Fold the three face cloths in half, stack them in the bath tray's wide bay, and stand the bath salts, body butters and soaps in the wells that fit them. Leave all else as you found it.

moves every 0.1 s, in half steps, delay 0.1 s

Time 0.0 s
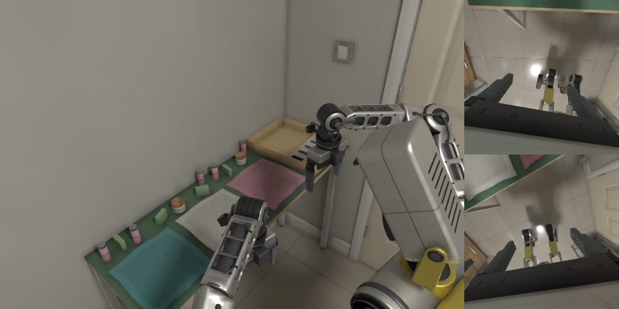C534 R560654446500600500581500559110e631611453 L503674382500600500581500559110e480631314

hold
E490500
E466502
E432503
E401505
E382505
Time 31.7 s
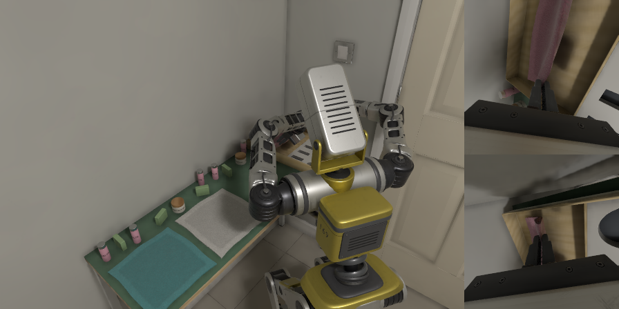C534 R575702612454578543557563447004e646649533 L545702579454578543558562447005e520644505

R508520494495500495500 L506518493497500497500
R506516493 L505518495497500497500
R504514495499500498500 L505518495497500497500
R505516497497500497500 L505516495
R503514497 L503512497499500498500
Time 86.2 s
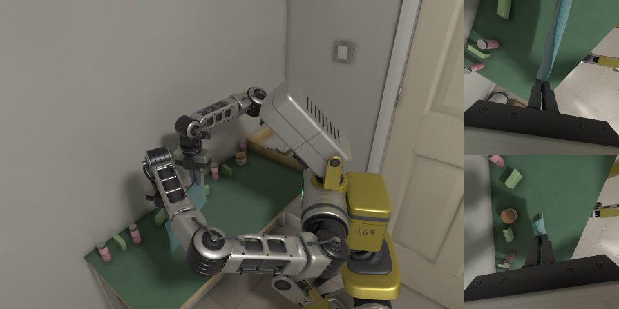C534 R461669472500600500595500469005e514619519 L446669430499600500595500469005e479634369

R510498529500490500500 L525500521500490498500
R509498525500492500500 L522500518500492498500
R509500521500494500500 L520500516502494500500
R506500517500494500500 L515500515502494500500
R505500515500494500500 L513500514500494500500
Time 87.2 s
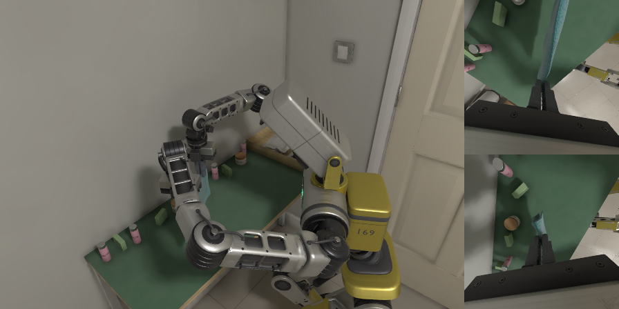C534 R464669481500600500598500479005e519620528 L455669437500600500598500480005e479633372

hold
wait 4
B500500498
B500500492
B500500483
B500500473
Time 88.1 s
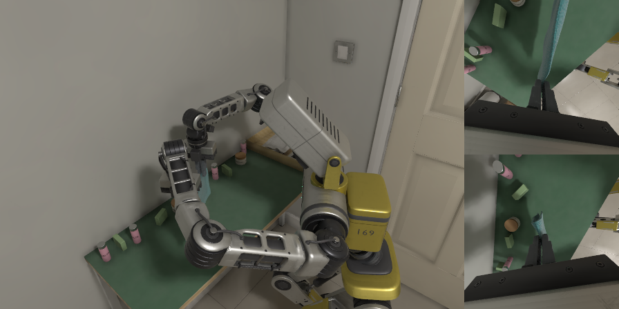C534 R465669483500600500597500477005e519620529 L455669439500600500598500478005e478633373

R500500502 B500500464
B500500457
R501500502 L501500502 B500500449
R501500502 B500500442
L501498502500502500500 B500500436
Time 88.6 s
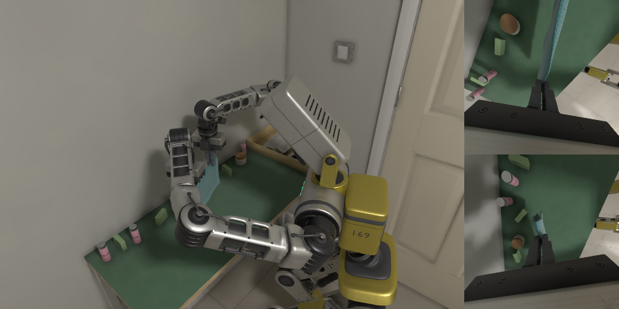C534 R473669499500600500593500463005e533620535 L457669458500600500593500463005e471633387

B500500430
B500500426
L501500502 B500500422
B500500420
R501500502 B500500418
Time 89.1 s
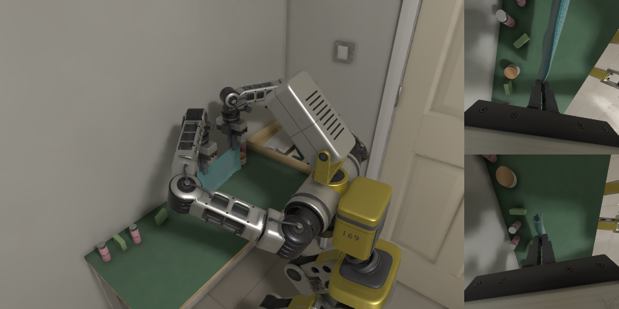C534 R495669524500600500579500439005e561620542 L467669488500600500579500439005e461633416

B500500418
B500500418
B500500420
B500500423
B500500427
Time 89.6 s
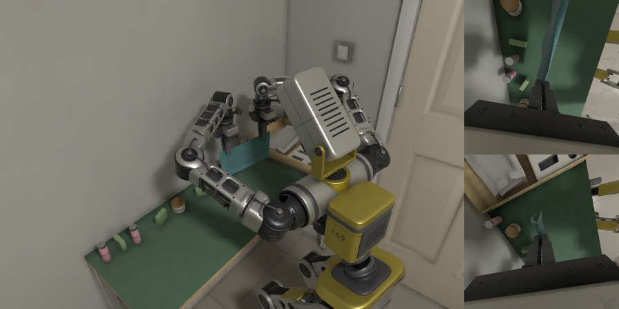C534 R528669545499600500555500416005e600620539 L491669520500600500554500416005e462633457

B500500431
L498500499 B500500436
B500500442
B500500450
R498498499 B500500458
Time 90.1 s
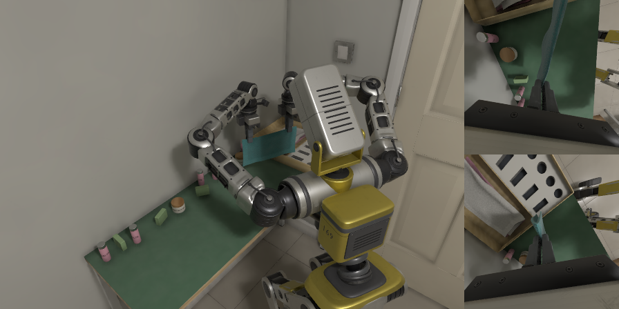C534 R554669552499600500534500406005e623620530 L512669536500600500534500406005e469633481

B500500466
L498500499 B500500474
B500500483
R498500499 L498500499 B500500492
hold
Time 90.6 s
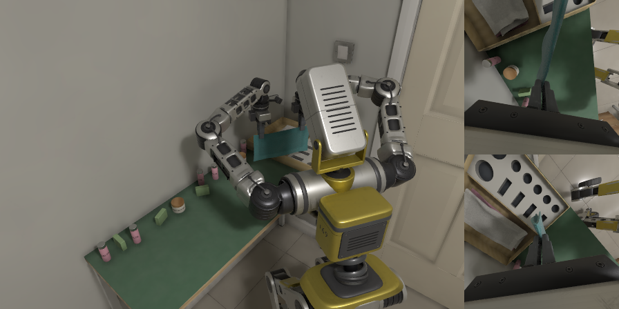C534 R564669553500600500526500403005e630620525 L521669541500600500525500403005e473633489

hold
hold
hold
hold
hold
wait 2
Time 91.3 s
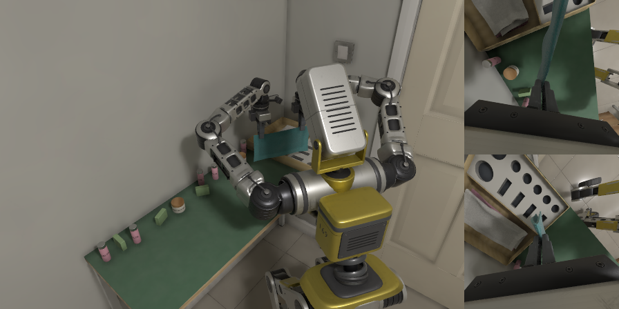C534 R564669552500600500526500403005e631620525 L520669541500600500525500403005e473633490

hold
hold
R504500507502498501500 L503500505502498501500
R509500513504498501500 L508500510503498503500
R512500518503496503500 L511500513505496503500
R511500520505496503500 L512500516505496503500
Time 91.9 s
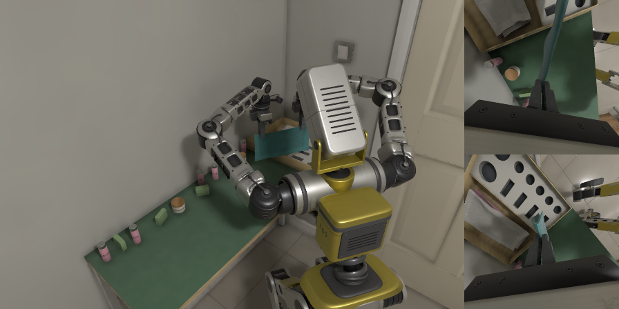C534 R565669554499600502527502404005e631620525 L522669542499600502527502404005e474633490

R512500524507494504500 L514500518505494503500
R517500529507494504500 L515500521507494504500
R518500536509492504500 L518500525509492504500
R518500540511490505500 L519500530511490507500
R521500547513488507500 L522500533512488509500
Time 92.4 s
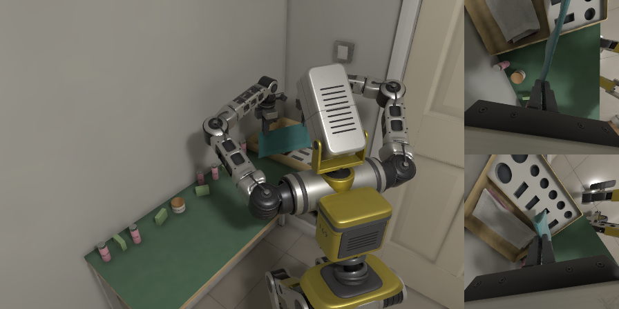C534 R569669562494599508533510406005e636622525 L526669548495600508533509406005e479632493

R521500555514488508500 L524500535516488510500
R519500561516486508500 L525500540516486508500
R516500564518484511500 L524498542518484511500
R515498570520482511500 L526498544520482511500
R512498573520482511500 L525500546520482511500
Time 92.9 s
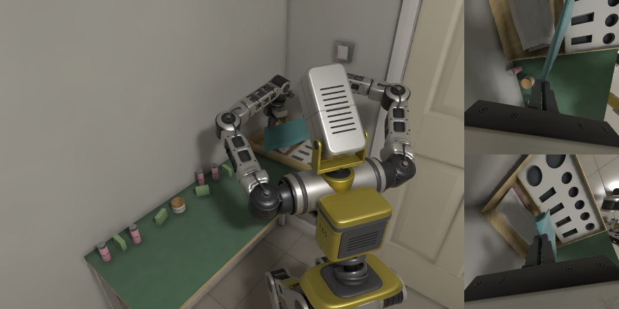C534 R574669578484597520544526414005e641626526 L533669559484597520543525413005e489630497

R505500576520482511500 L521500547520480511500
R499500576522480512500e500518508 L519500546521480514500e556490508
R495498573524480512500e497518510 L515500543523480514500
R490500570524480512500e493522511 L512498540523480514500
R485500566522480512500 L509500537522480512500
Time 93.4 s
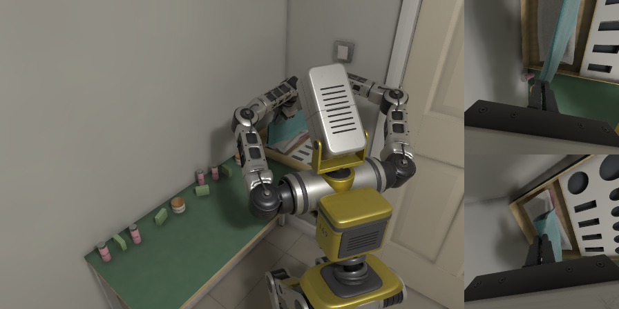C534 R574669600467588535555548432004e641633529 L538669572467588535554548431005e507628501

R480500561520482511500 L505500535520482511500
R477500556519484513500 L502500532520484511500
R476502552517488513500 L498502531517486513500
R475508547515492512500 L489508532515492512500
R472514544513498512500 L480516536513498512500
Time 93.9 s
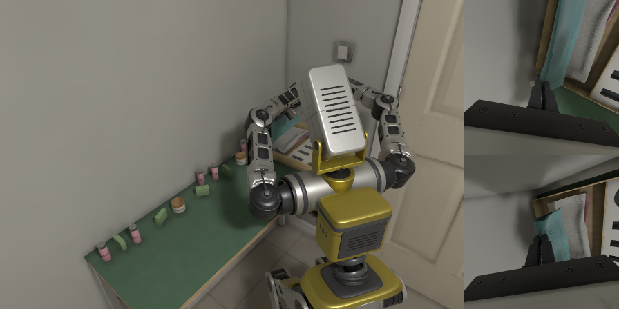C534 R569669613454578543557563447004e637639532 L539669580453578543557563447005e516631502

R471520540512500511500 L473520538512500511500
R474522537512500511500 L471522538510500511500
R477520533510500509500 L472520534508500510500
R478518527506500508500 L475518531506500508500
R480514522507500506500 L477516525507500506500
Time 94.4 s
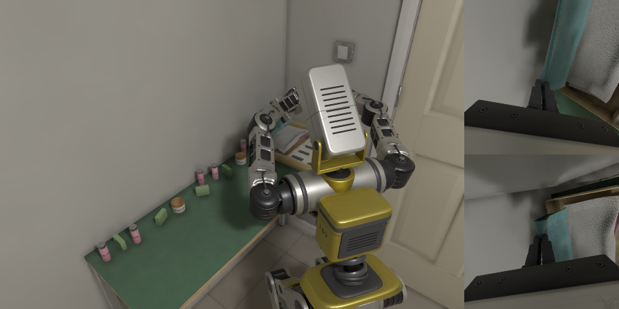C534 R562675623446569549551573454004e629646535 L532675590446569549550573453005e518636504

R483512518507500506500 L480512520507500506500
R486510515505500505500 L483510516505500505500
R488510513 L488510513
R494504509501500502500 L494506509501500502500
hold
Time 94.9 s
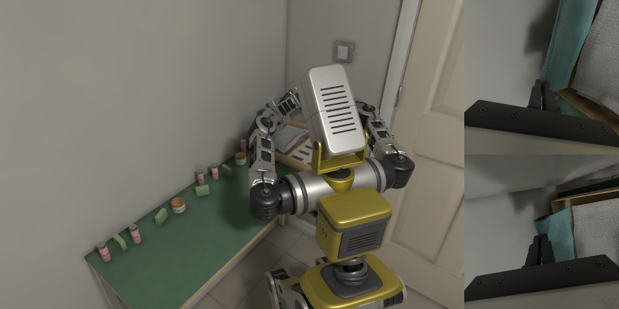C534 R557678628443565551548576456004e623650536 L527678594444565551548576456005e519640506

hold
hold
hold
hold
hold
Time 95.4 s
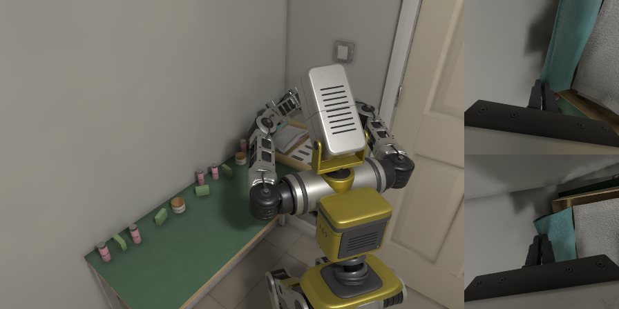C534 R557678628443564552547577457004e622650536 L527678595443564552547577456005e519641506

hold
hold
hold
hold
hold
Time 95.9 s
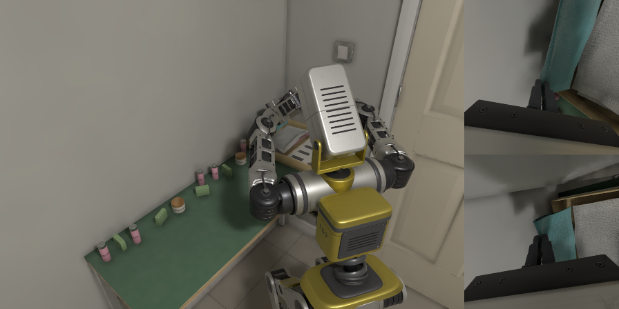C534 R557678628443564551547577457004e622650536 L527678594443564552547577456005e519641506

hold
hold
hold
hold
hold
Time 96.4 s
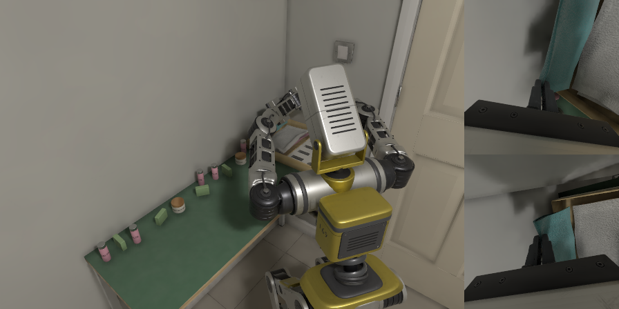C534 R558678628443564551547577457004e622650536 L527678594443564552547577456005e519641506

hold
hold
hold
hold
hold
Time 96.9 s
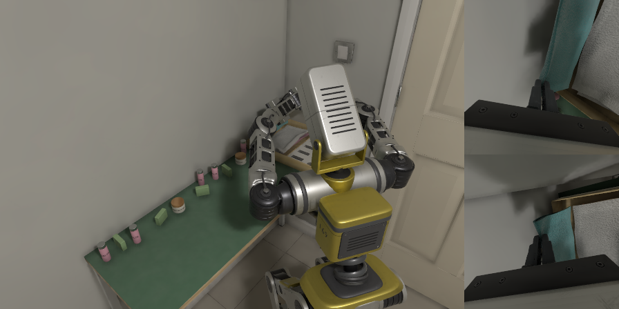C534 R558678628443564551547577457004e622650536 L527678594443564552547577456005e519641506

hold
hold
hold
hold
R502506499 L501506498
R502512499501500498500 L502512499501500498500
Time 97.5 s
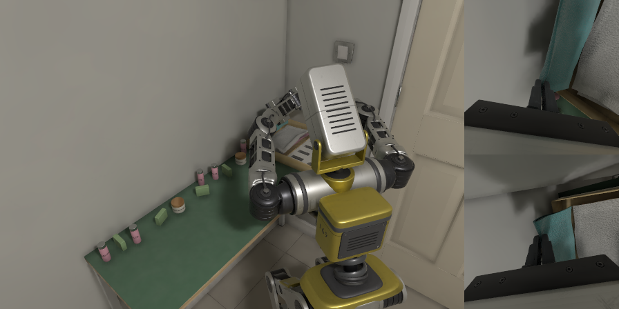C534 R557678628443564551547577457004e622650536 L527678594443564552547577456005e519641506

R504516499499500498500 L504514499499500498500
R503514497 L505514497
R505514495498500499500 L505514495498500499500
R507514496499500498500 L506516493499500498500
R508514494499500498500 L508514494499500498500e500498500
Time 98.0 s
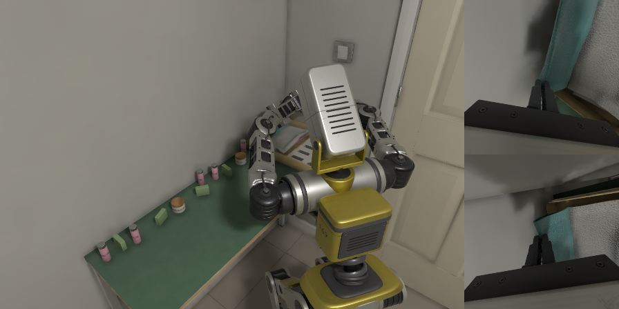C534 R559682627444566551549575456004e624651536 L528682594445566551548575455005e519642506

R510512492499500498500 L508512492499500498500e502494501
R516510488497500497500 L514510487497500497500
R517510484497500497500 L517510484
R522508481497500497500 L522508481497500497500
R524508479497500497500 L525508478
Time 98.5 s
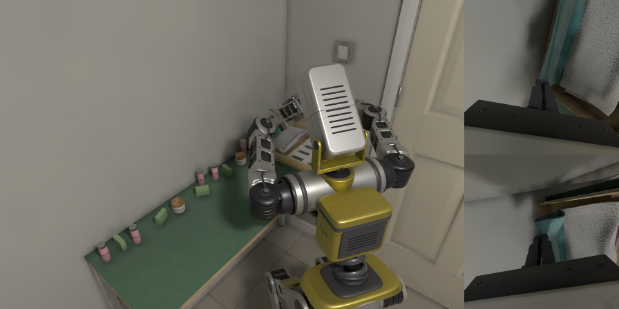C534 R562685624446568549551573454004e630651536 L532685590446568550550573454005e518641506

R525510477497500497500 L525508477497498497500
R525512477497500497500 L523512477497498497500
R525514477497500497500 L525516477497500497500
R525516477497500495500 L522518479497500495500
R522520479497500495500 L522520479495500495500
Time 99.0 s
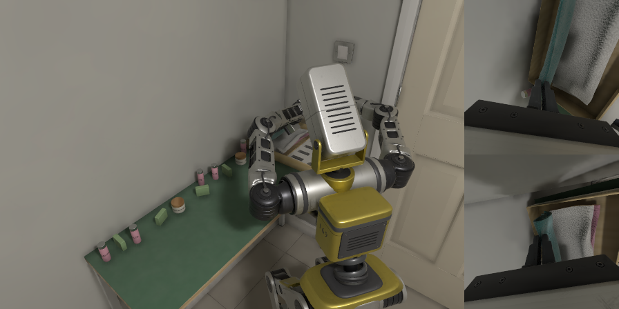C534 R569688618448571547552570452004e640651534 L539688584448571547552570452005e518641506

R520522480497500497500 L520520480
R519522484497500497500 L519520482497500497500
R518522486497500497500 L517522484497500497500
R514522487497500497500 L514522487497500497500
R511522488497500497500e509496496 L513522491497500497500
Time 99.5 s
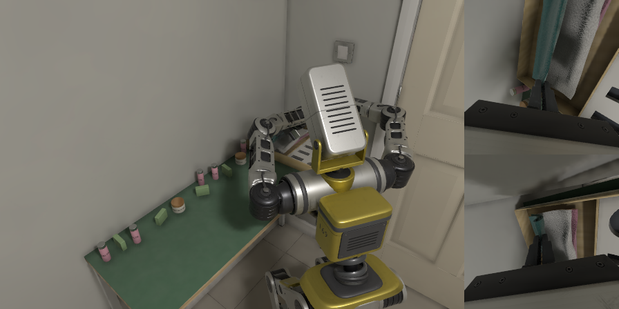C534 R574694613450574545554567450004e646651532 L544694580450574545555567450005e519642506

R508520492 L511522490
R508518494499500498500 L508520492499500498500
R508520494 L506518493
R508518494499500498500 L505518495499500498500
R505516495 L505516495e506502502
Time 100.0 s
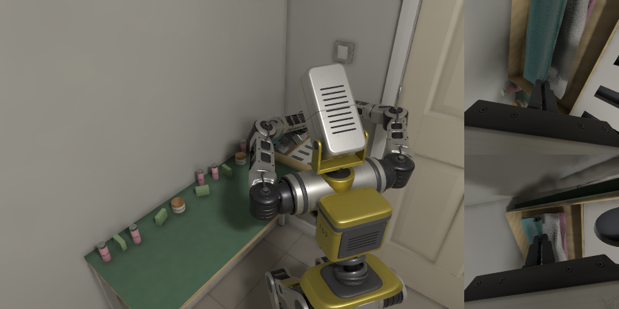C534 R576699611452576544556565449004e649652531 L546699577452576544556565449005e519645507

R503514497 L505514495
R503514497 L503512497498500499500
R503512497499500498500 L503514497
R502508499
hold
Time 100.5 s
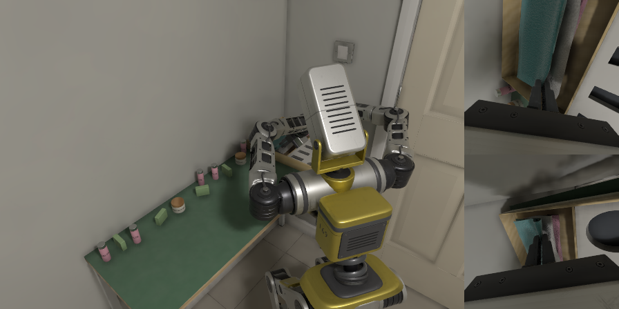C534 R577703610453577544557564448004e650653531 L547703577452577543556564448005e520646507

hold
hold
R502500499500500500510 L501500498500500500510
R505500495500500500513 L503500497500500500514
R506500493 L505500495
R506498493500500500508 L508500494500500500508
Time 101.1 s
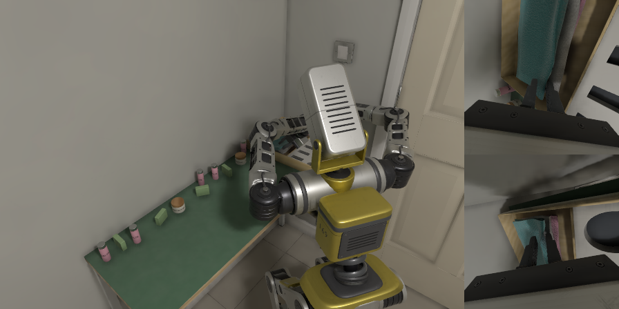C534 R578703609453577544557564448017e650653531 L547703576452576543556564448019e520646507

R508498494 L508498492
R508498494 L508496492
R511494490 L511492490
R513486489 L513486489
R516480488 L516480486
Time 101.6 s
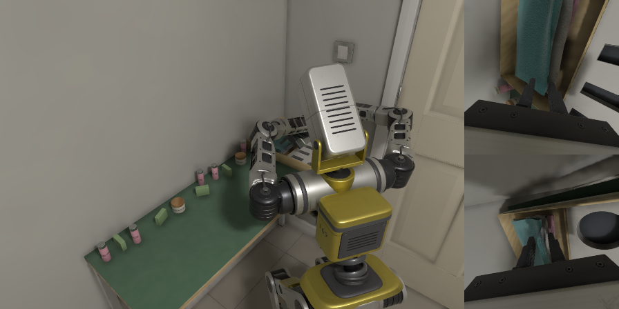C534 R580702607453577544557564448025e653652529 L550702574452576543556564448027e520645507

R516476486500500500504 L517478484501500498503
R517472482497500497500 L517472482497500495500
R520468478493500494507 L520468480494500492506
R519464474488500489500 L519466476488500489500
R518462472486500484503 L517462474485500486503
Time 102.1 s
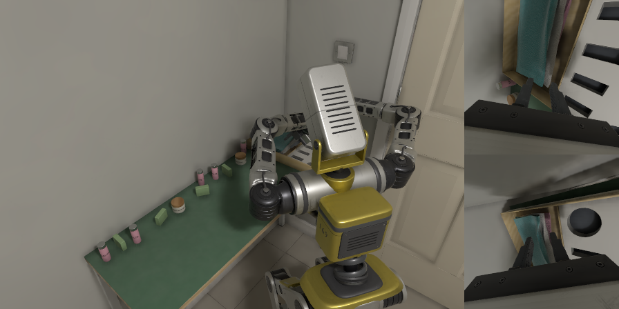C534 R585696603455579542558562447033e658649526 L554696569455579542558561447033e521642506

R513462473484500483500 L513462473484500483500
R511464472484500483500 L511464472484500483500e485478494
R507468475486498484500 L507468475487500486500e485478494
R504472478489500487503 L504472478488500489504
R503476482490500489500 L503476482490500489500
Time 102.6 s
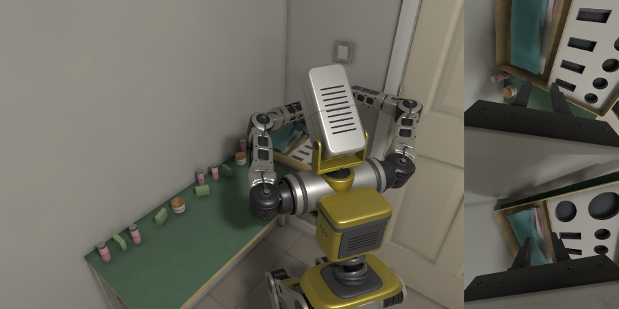C534 R588686595467589530566545440036e656641526 L558686562467589531566545439036e517636504

R502480484492500492500 L502480486492498492500
R501488490 L501488490
hold
hold
R499500502
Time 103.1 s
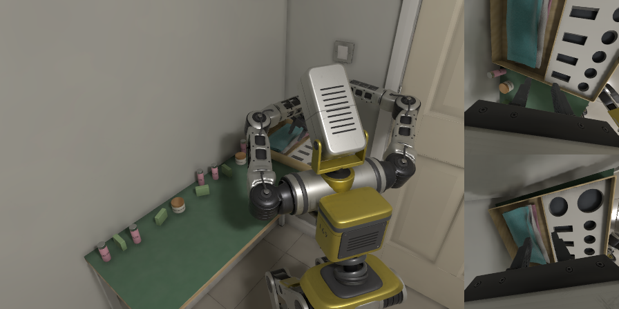C534 R589682592472593525568537437039e654638526 L558682559472593525568538437040e515634504

hold
R500500500 L495500497501500498500
R501500496 L488500491501498496500
R503500495501498498500 L475498479502494494500
R506498493499496496500 L464496470502490492500
R507496489499496496500 L449494460503486490500
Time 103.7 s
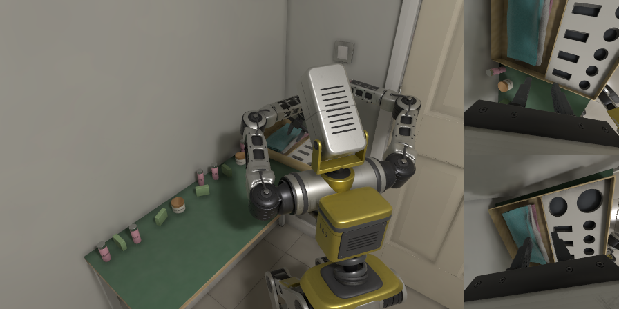C534 R589682592473593525569537438039e654638526 L556681557474593525570536439040e510634503

R508496486499494496500 L437494450505484489497e407488476
R509496482499494496500 L426494443506482485500e395490466
R511496482500494494500 L421494438504480485500e393498457
R511498482500494494500 L419496437504480485500e397504450
R511498482500494494500 L421496438504480485500e402506441
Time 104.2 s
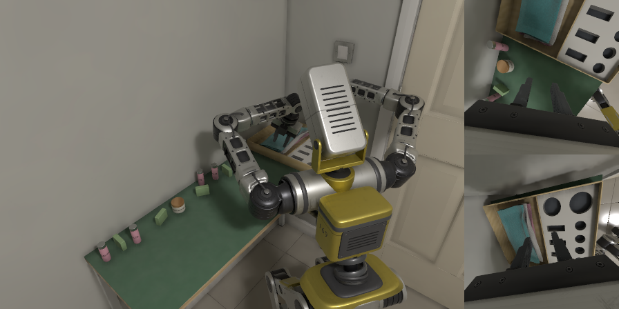C534 R592680588476594524574534441039e656637525 L538680543481595526583530452037e484632496

R511496482500494494500 L421496438504480485500
R513496483500494494500 L419496437504480485500
R511496482499492496500 L419496437504480485500
R511496482499492496500 L419498437504480485500
R511496482500494494500 L419498439504480485500
